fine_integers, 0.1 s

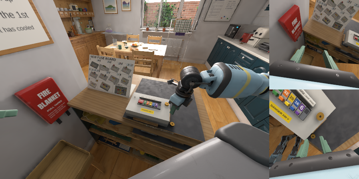R 369 -336 133, 1 0 -100, 31 -95 0, 38. L 453 307 300, 61 -28 -74, -42 -91 0, 62. Base. Head -20 40. Camera 156 -29 533, 72 -26 -64, -33 -94 0
36926,-33645,13316,-31025,-4930,-97,3801,45289,30673,30011,27320,-6039,10457,6203,0,0,0,-3413,6968

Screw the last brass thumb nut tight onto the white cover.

34343,-33153,12816,-30148,-8804,-96,3801,45275,30693,30056,27326,-6037,10461,6203,-9,10,1,-3384,6970
